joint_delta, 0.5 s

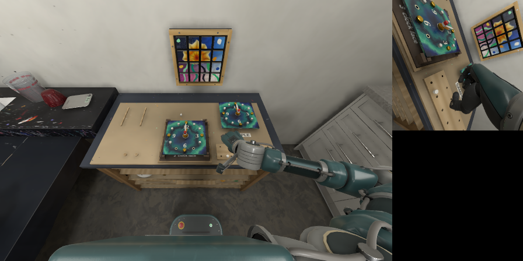R joints 45 64 -77 136 13 -71 46, 427 -166 907, 22 -31 -93, 88 47 5, 15, tips 17 26 106, 17 68 107, 6 43 74, -10 40 66, -22 40 59. Torso joints 743. Base. Head 0 54. Camera 126 -4 1455, 59 0 -81, 0 -100 0

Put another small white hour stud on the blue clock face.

R497549534486630589611501t500500500m500500500r500500499l500500500 B500500500
